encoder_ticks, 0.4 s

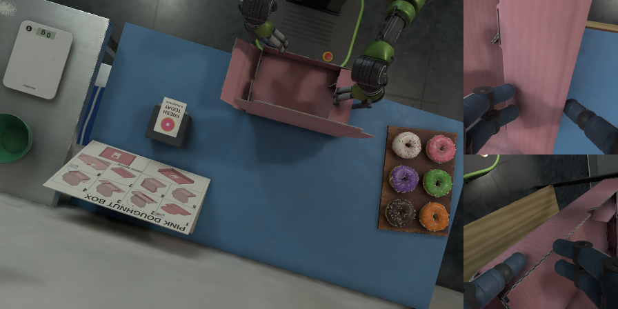R joints -1 -17 119 1 -101 -73, 371 -125 67, 17 63 -76, 21 73 66, 27, tips 0 -23 146, 12 20 147, -12 21 147. L joints -15 -1 106 -29 -101 -74, 484 142 65, 22 -23 -95, -3 97 -24, 45, tips 0 31 145, 12 -33 146, -12 -29 146. Torso joints 679. Base. Camera 793 -157 1377, -3 -1 -100, -28 96 0
2034,1849,3399,2059,896,1217,27,0,-23,146,12,20,147,-12,21,147,1876,2033,3252,1718,898,1204,45,0,31,145,12,-33,146,-12,-29,146,679,0,0,2048

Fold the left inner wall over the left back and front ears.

2148,1851,3387,2084,904,1005,26,0,-22,145,12,20,147,-12,21,147,1871,2032,3240,1711,903,1212,41,0,29,145,12,-30,146,-12,-29,146,678,0,0,2048
